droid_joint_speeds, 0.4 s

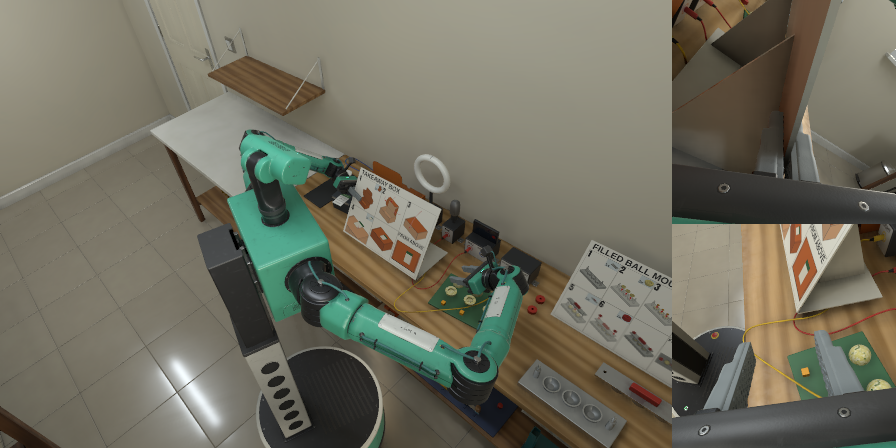R joints 82 59 -96 96 -37 65 -88, 542 -207 1070, -24 80 -55, 96 28 -1, 51. L joints 44 80 -80 92 -6 65 -93, 469 389 984, 16 -97 -20, -83 -24 50, 3. Torso joints 740. Base. Camera -69 -954 2247, 21 69 -69, 91 -40 -12

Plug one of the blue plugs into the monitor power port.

[0.00, 0.00, 0.00, 0.00, 0.00, 0.00, 0.00, 0.54, 0.03, -0.06, 0.03, -0.11, -0.01, 0.04, 0.05, 1.00, 0.000, 0.000, 0.000, 0.000]
